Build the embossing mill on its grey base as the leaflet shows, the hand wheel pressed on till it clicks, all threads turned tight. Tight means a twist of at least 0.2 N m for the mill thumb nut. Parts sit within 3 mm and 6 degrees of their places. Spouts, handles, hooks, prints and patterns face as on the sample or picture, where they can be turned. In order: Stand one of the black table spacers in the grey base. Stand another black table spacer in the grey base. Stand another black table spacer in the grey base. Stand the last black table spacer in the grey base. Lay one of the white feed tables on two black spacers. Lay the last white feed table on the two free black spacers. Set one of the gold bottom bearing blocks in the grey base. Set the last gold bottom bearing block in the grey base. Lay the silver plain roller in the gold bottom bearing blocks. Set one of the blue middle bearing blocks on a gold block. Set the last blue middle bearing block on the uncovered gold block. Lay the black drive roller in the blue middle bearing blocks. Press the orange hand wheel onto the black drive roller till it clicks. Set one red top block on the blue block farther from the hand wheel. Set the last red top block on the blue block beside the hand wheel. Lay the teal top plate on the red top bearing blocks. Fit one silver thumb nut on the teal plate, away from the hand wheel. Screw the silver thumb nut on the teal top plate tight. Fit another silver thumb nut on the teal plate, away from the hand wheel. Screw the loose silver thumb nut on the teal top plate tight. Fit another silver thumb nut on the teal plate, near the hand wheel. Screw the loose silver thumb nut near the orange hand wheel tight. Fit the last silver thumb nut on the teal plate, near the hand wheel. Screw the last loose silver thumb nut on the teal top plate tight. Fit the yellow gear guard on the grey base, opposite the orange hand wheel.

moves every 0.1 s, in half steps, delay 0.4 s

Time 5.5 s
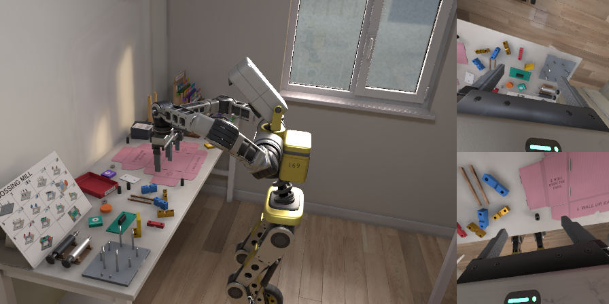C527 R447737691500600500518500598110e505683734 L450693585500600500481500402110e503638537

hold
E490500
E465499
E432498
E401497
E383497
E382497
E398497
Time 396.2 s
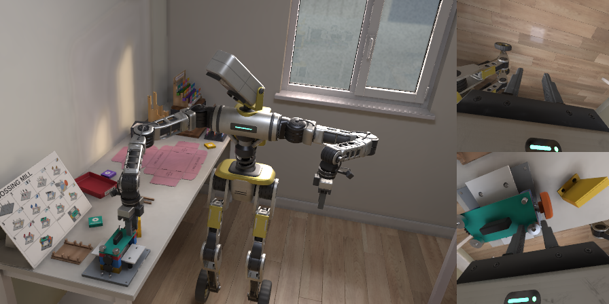C527 R423755560499600500510501600033e423687631 L604726578499600500476500403040e655681628

R500502500502392501500
R498500499502392501500e503496500
R500500500500390500500
R500500500500390500500
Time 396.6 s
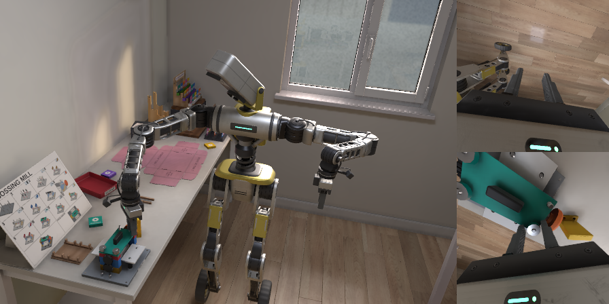C527 R423755560500600500433500574033e423687631 L604726578499600500476500403040e655680628

R500500500502392501500
R500500500502392501500e501496498
R500500500500390500500
R500500500500390500500
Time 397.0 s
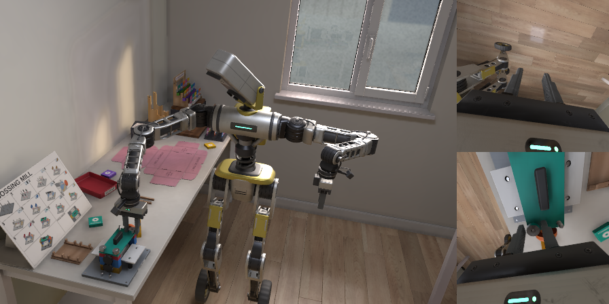C527 R423755560500600499401500511033e423687631 L604726578499600500475500403040e655680628

R500500500500392500500
R500500500499392502500e497498500
R500500500499392502500
R500500500502392501500
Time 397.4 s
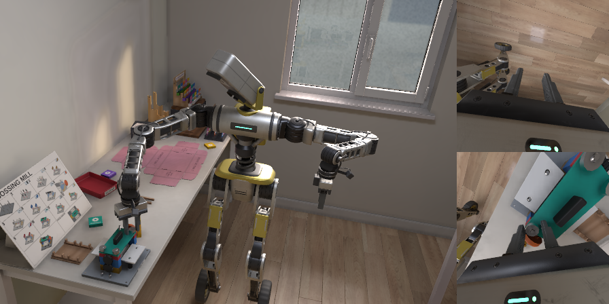C527 R423755560499600500432499426033e423687631 L604726578499600500475500403040e655680628

R500500500502390501500
R501500498500390500500e499496502
R500500500500392500500
R500500500502392501500
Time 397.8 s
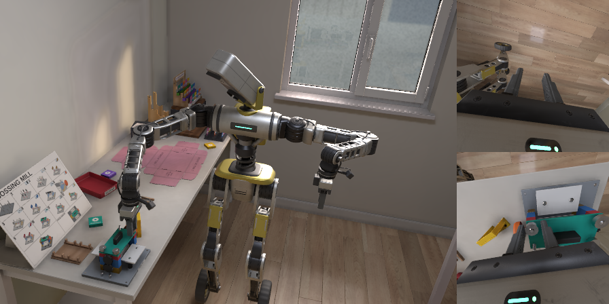C527 R423755560499600499498499400033e423687632 L604726578499600500475500403040e655680628

R500500500502392501500
R500500500500398500500e500496500
R500500500500436500500
hold
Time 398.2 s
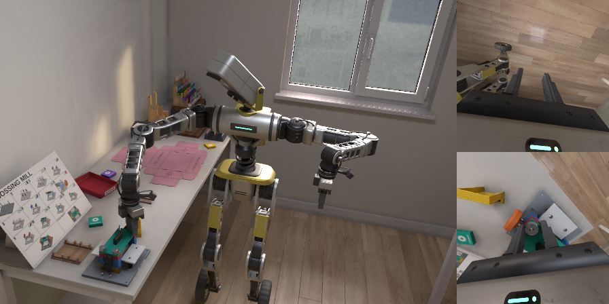C527 R423755560500600499579500439033e423688631 L604725578499600500476500403040e655681628

hold
R500500500500500500500
hold
R500500500500500500480
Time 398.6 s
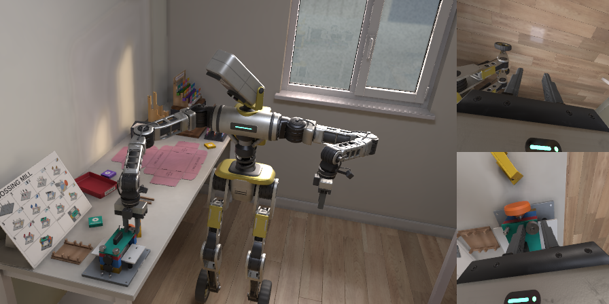C527 R423755560500600499599500484033e423687631 L604726578499600500475500403040e655680628

hold
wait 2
R500500500500508500500
R500500500498544499500
R500500500498582499500
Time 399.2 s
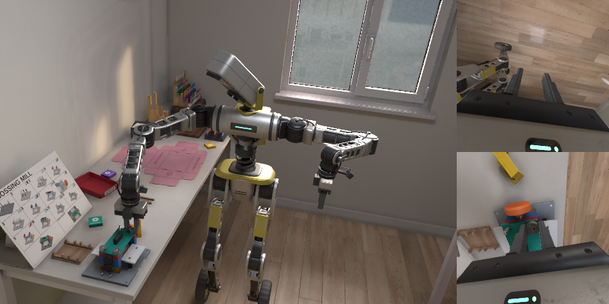C527 R423755560500600499599500484024e423687631 L604726578499600500475500403040e655680628

R500500500500598500500
R502500501500602500500e500496500
R503500500500604500500
R503500500500604500500
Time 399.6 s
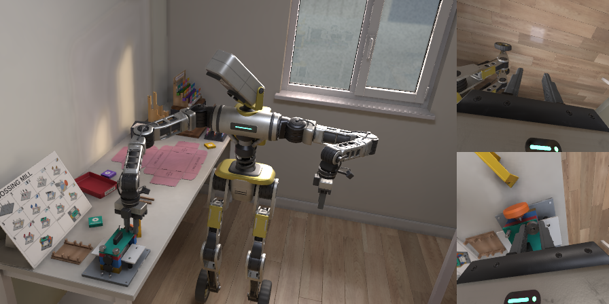C527 R423755560500600499588500453023e423688632 L604726578499600500475500403040e655680628

R504500498498602499500
R504500498498602499500e502496494
R504500498498602499500
R504500495498602499500
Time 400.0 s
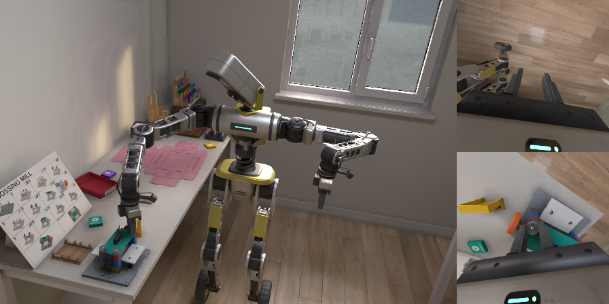C527 R423755560499600500529500404023e423688632 L604726578499600500475500403040e655680628

R504500495498602499500
R504500495498604499500e502498497
R502500494498604499500
R502500494498602499500
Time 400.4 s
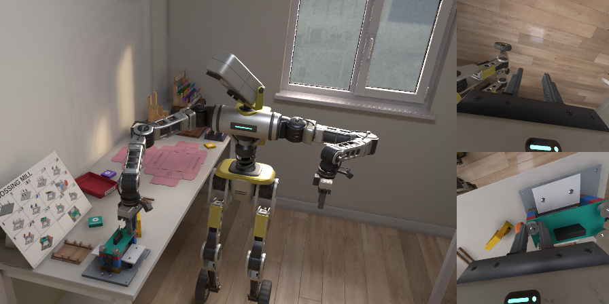C527 R423755561499600500453500411023e423687631 L604726578499600500475500403040e655680628

R502500494497602500500
R500500493497602500500e500496500
R500500493497604500500
R499500492497604500500
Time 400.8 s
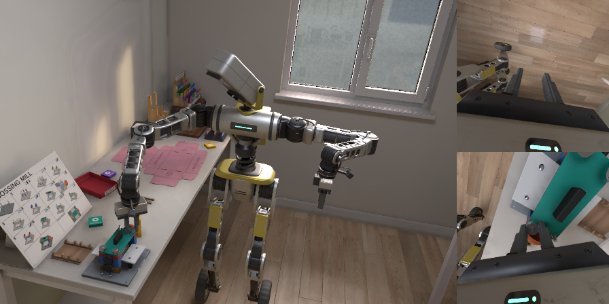C527 R423755561500600501404500470023e423688631 L604725578499600500475500403040e655680628

R499500492497602500500e501496498
R497500493497602500500
R497500493499604502500
R497500493499602502500
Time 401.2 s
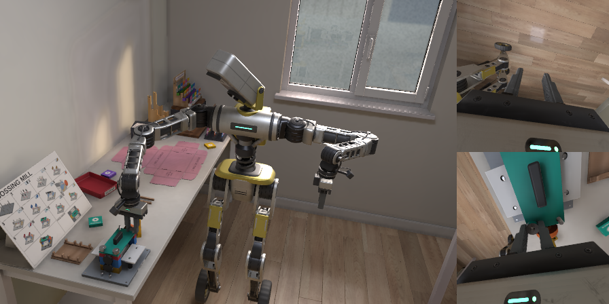C527 R423756561500600501407500538023e423687631 L604726578499600500476500403040e655680628

R496500495499588502500
R496500495499572502500e500494500
R496500495499566502500
R495500496499566502500
